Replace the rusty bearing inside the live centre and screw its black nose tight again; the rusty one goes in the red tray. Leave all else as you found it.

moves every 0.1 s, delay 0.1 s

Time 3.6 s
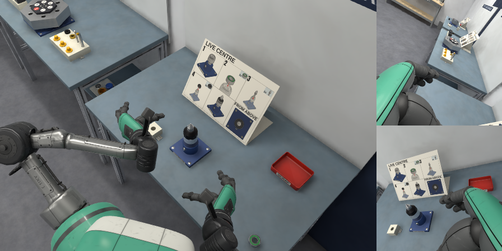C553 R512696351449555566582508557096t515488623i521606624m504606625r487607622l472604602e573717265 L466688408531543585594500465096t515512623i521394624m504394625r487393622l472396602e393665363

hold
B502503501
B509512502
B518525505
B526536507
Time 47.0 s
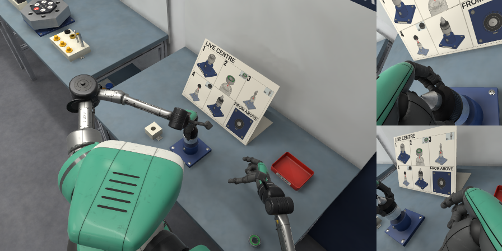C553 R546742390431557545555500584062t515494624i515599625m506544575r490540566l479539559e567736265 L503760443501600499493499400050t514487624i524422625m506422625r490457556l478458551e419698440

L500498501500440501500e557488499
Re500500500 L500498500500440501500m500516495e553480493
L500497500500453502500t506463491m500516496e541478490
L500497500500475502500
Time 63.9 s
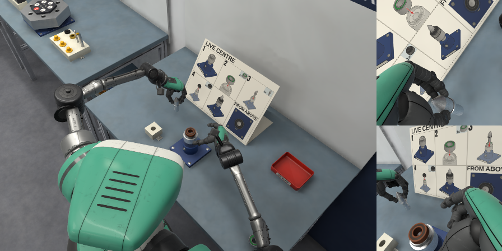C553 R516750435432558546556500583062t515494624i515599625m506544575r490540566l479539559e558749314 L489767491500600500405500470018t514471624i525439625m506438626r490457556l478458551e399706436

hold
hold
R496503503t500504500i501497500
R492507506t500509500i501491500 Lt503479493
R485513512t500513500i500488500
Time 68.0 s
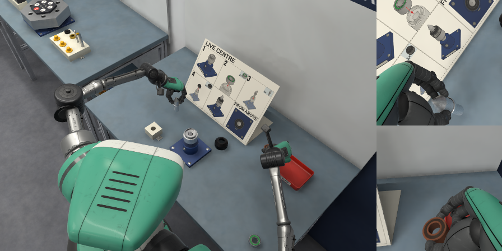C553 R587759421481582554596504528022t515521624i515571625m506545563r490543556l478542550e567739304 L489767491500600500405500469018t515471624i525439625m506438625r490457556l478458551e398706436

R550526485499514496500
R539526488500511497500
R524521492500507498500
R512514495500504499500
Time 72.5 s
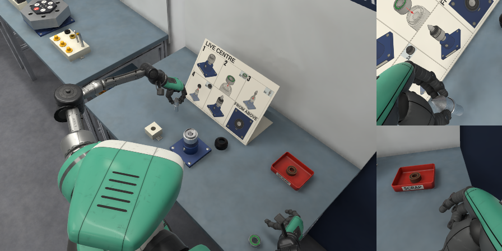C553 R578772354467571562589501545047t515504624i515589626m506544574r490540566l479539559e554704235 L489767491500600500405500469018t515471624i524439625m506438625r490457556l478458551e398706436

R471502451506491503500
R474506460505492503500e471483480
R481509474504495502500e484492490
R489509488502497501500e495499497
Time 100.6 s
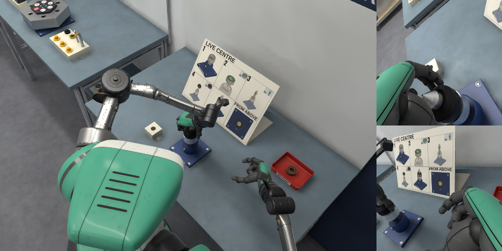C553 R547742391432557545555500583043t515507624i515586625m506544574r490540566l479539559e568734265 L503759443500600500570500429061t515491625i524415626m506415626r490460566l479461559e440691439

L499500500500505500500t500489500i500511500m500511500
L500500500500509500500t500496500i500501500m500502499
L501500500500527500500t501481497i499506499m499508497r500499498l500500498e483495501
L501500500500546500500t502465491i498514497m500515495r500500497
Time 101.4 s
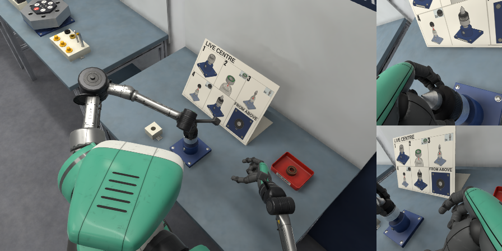C553 R547742390432557545555500583043t515507624i515586625m506544574r490540566l479539559e568734265 L503759442499600499478499403050t515485624i524421625m506420625r490460562l479461556e416692439

L500501502500558500500r500500497l500500498
L500501501500557499500m499522494l500500498
L499501501500553499500t503459487i497519496m499520494r500499497l500499498
L499502502499549500500t503461488i497518496l500499498
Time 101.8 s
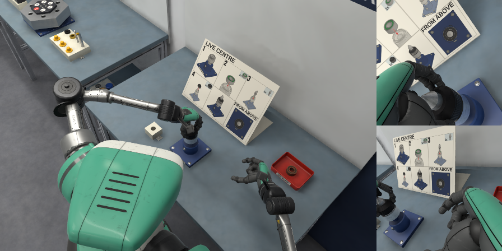C553 R547742391432557545555500583043t515507624i515586625m506544574r490540566l479539559e568734265 L503759442499600500415500448049t516485625i524421625m506421625r490460559l479460553e397700435

L500502502499546500500t502463490i498517497m500519495l500499498
L500502502499545500500t502464490r499499499
L500502502499545500500r499499499l500499499
L500501502499548500500
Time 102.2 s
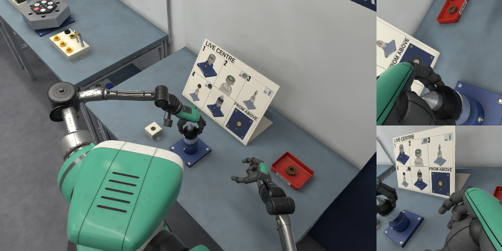C553 R547742390432557545555500583043t515507624i515586625m506544574r490540566l479539559e568734265 L503759442499600501400499509050t517486625i524421625m506421625r490458557l478459551e397702435

L500501501498551500500
L500501501498554500500t500463489i498518497r500498499
L500501501499557501500
L501501501499559501500t500462488i498519496m499520494
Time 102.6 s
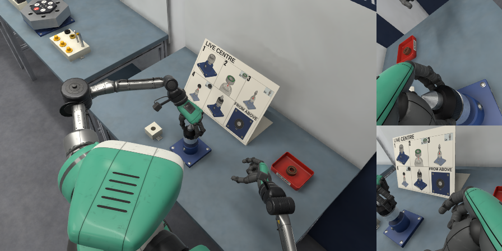C553 R547742391432557545555500583043t515507624i515586625m506544574r490540566l479539559e568734265 L503759443500600501433499575050t517485624i524421625m506420625r490457556l478458551e410701439

L501501501499560501500t500461488i498520496m499521494
L501501500499560501500e556499503
L501501500500560501500e556495499
L501501500500560502500
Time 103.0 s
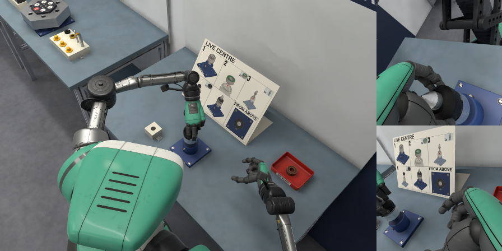C553 R547742391432557545555500583043t515507624i515586625m506544574r490540566l479539559e568734265 L503759443502600500511499599050t516485624i524421625m506420625r490457556l478458551e431701441

L501502499500559502500e545494493
L501502499500547502500
L500501499500525502500
hold
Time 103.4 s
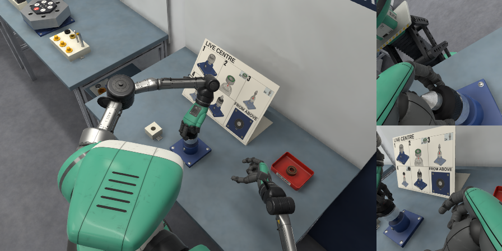C553 R547742391432557545555500583043t515507624i515586625m506544574r490540566l479539559e568734265 L503760443500600500568500574049t515485624i524421625m506420625r490457556l478458551e444699439

hold
L500500500500500500500
hold
L500500500
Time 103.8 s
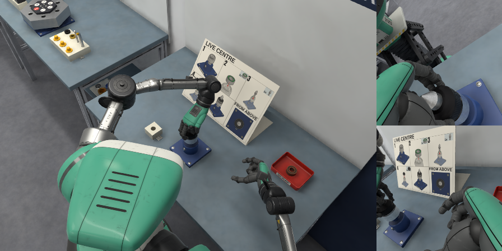C553 R547742391432557545555500583043t515507624i515586625m506544574r490540566l479539559e568734265 L503759443500600500568500573049t515485624i524421625m506420625r490457556l478458551e444699439

hold
Lt501467491i498517497m500518495
L500501499500498500500t500486498i499507499m500508499
L500501499500497500500t500501500i500499500m500500501
L501501499500495500500m500499500
L501501500500492500500t501501500i500498500m500498500
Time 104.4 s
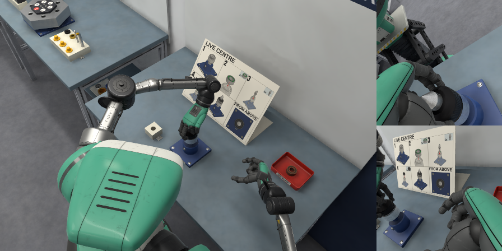C553 R547742391432557545555500583043t515507624i515586625m506544574r490540566l479539559e568734265 L503760443500600500565500576054t514488624i524420625m506419626r490457556l478458551e444699439

L500501500500476500500t501501500i500498500m500498499
L500500501500457500500t500504500i500496500m500496500e474502505
L499499501500445500500t500506500i499493500m500494500r500500503l500501501
L499498501500441500500t500504500i499495500m500497500r500502506l501502505e451500503
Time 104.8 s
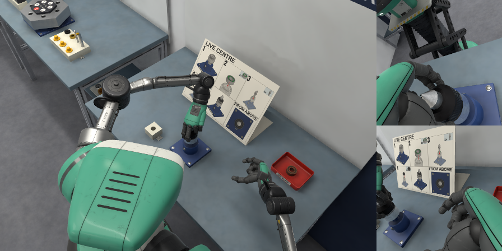C553 R547743391432557545555500583043t515507624i515586625m506544574r490540566l479539559e568734265 L503760443500600500520500598061t514491624i524415625m506415626r490457556l478459551e435700441

L499498500500440499500i499499500m500500499r500503507l500501504
L499499500500440499500t501499500i500502500m500502500r500501504l500501503
L499500499500440499500r500500502l501502503e444502493
L500500500500440499500t500499500r500500502l501501503
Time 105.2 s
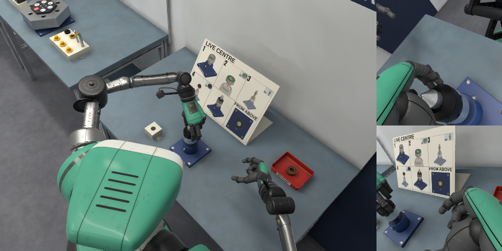C553 R547742391432557545555500583043t515507624i515586625m506544574r490540566l479539559e568734265 L503760443499600501441498580063t515492624i524414625m506415625r490459563l478461556e413701440

L500499499500443498500i500501500
L499499499500447498500r500500502
L499499499500450499500r500500502l500500501e472502490
L500500499500453499500r500501501l500500501
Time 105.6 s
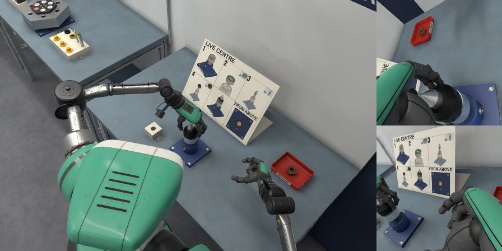C553 R547742391432557545555500583043t515507624i515586625m506544574r490540566l479539559e568734265 L503760443499600500402499517062t515492624i524415625m506415626r490459565l479461558e398702435

L501499499501454499500r500501501l500500501
L500499499501454500500
L500499500501453499500
Re500500501 L501499500501451499500e518499508
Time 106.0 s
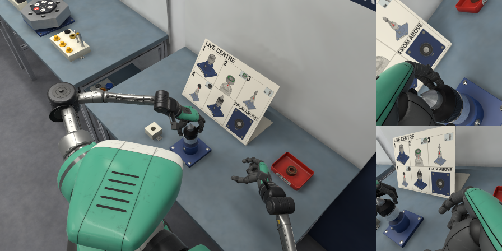C553 R547742391432557545555500583043t515507624i515586625m506544574r490540566l479539559e568734265 L503760442499600499411499455062t515492624i524415625m506415626r490460566l479461559e396702434

L501499500501446500500
L501499500501442500500
L501498500501440500500e557484513
L501499499501440501500e561482510
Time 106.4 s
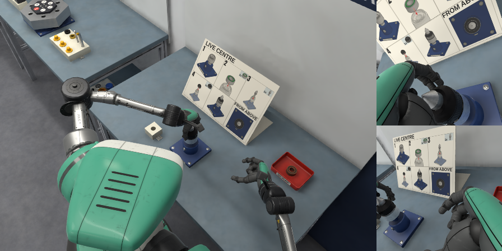C553 R547742391432557545555500583043t515507624i515586625m506544574r490540566l479539559e568734265 L503760443501600499469499405062t515492624i524415625m506415626r490460566l479461559e412699439

L500499499501441501500
L500500499500441501500e559492500
L500499499500441501500e553484495
L500498499500449502500e545477491
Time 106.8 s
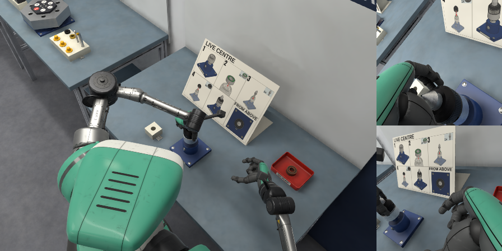C553 R547742391432557545555500583043t515507624i515586625m506544574r490540566l479539559e568734265 L503760443502600500550499413062t515492624i524415625m506415626r490460566l479461559e434694440

L499498499500470502500
hold
hold
hold
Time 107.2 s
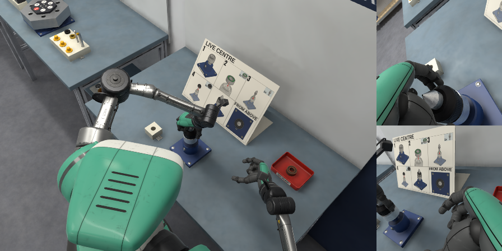C553 R547742391432557545555500583043t515507624i515586625m506544574r490540566l479539559e568734265 L503759443500600500571500429062t515492624i524415625m506415626r490460566l479461559e440690438

hold
L501500500
L501500501
hold
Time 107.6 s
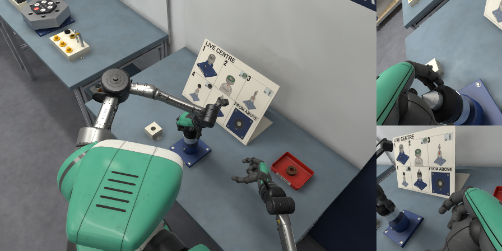C553 R547742391432557545555500583043t515507624i515586625m506544574r490540566l479539559e568734265 L503760443500600500570500429062t515492624i524415625m506415626r490460566l479461559e441690438

hold
hold
L500500500500501500500t500495500i500505500m500505500
L500500500500503500500t500490500i500510500m500510500
L500500500500505500500t500496500i500502500m500502499
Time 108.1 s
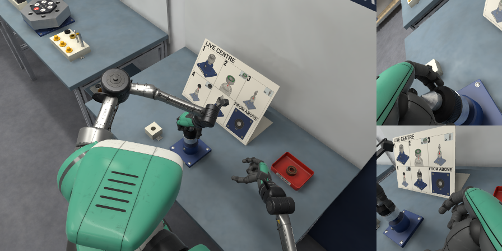C553 R547742391432557545555500583043t515507624i515586625m506544574r490540566l479539559e568734265 L503760443500600500569500428054t515488624i524419625m506419626r490460566l479461559e440691439

L500499500500510500500t501483498i499507499m500507498r500500498l500499499
L500499500500527500500t502467493i499514498m500514496r500500497l501500497e482494501
L500500500500546500500t503458487i498521496m500520494
L499499500500557500500r500500497l501499497e454499502
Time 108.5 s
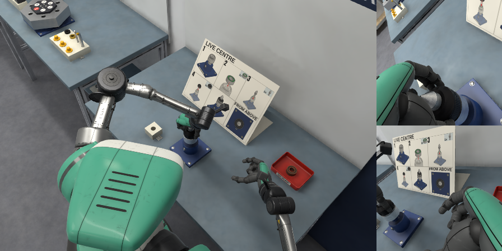C553 R547743391432557545555500583043t515507624i515586625m506544574r490540566l479539559e568734265 L504760443500600499539500408050t515485624i524421625m506420625r490460564l479461557e433689439

L499499501500559500500t504457486i498522496m500522494r500500497l501499498
L499500502500559500500l500500498e439512498
L499500502500559500500r500500497l500500498
L499501502500559499500i498520496l500500498
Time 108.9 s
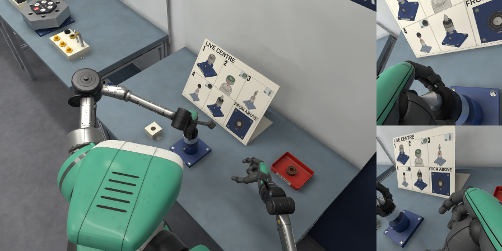C553 R547742390432557545555500583043t515507624i515586625m506544574r490540566l479539559e568734265 L503760442499600499458499409049t516486625i524422625m506421625r490460560l479460554e411693438

L499501502500557499500t502460488i498518496m499519495r500499497l500499498
L499501503500553499500t501462489i498517497m499517496l500499498
L499502503500549500500t500464490r500499498
L499502503500546500500t500465490i498516497m500516496r500499498l500499499
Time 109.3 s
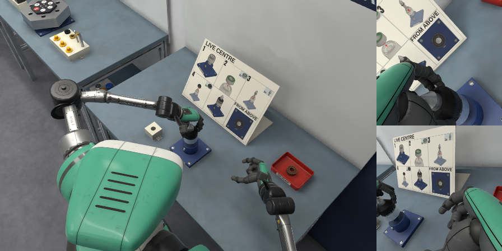C553 R547742390432557545555500583043t515507624i515586625m506544574r490540566l479539559e568734265 L503759442499600500407499463050t517486625i524422625m505421625r490459558l479459552e396701434

L500502503499545500500l500499499
L500502503499545500500r499499499
L500502504499547500500t499463489i499518496m500517495r499498499e518496508
L500501504499550500500t499461489m500518495e527494510
